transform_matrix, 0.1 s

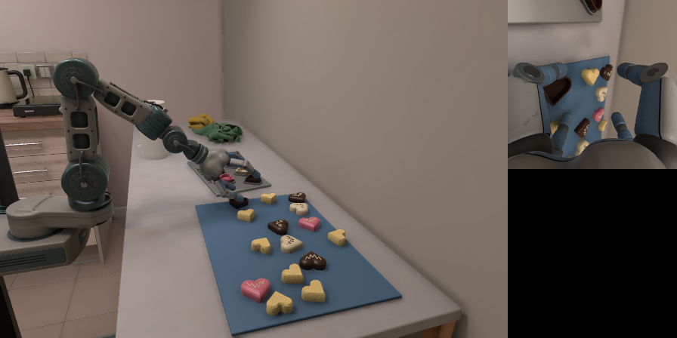R 672 -42 95, 80 1 -60, 44 -69 57, 108, tips 0 -64 157, 64 0 157, 0 63 158, -64 0 158. Base. Camera 394 -1010 517, 29 89 -35, 95 -30 1
matrix: 0.410 0.438 0.800 0.672 0.722 -0.692 0.008 -0.042 0.557 0.574 -0.600 0.095; gripper: 0.108; thumb: 0.000 -0.064 0.157; index: 0.064 0.000 0.157; middle: 0.000 0.063 0.158; ring: -0.064 0.000 0.158
base: 0.000 0.000 0.000

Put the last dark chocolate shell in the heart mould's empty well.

matrix: 0.203 0.642 0.739 0.670 0.811 -0.533 0.240 -0.035 0.548 0.551 -0.629 0.095; middle: 0.000 0.064 0.158
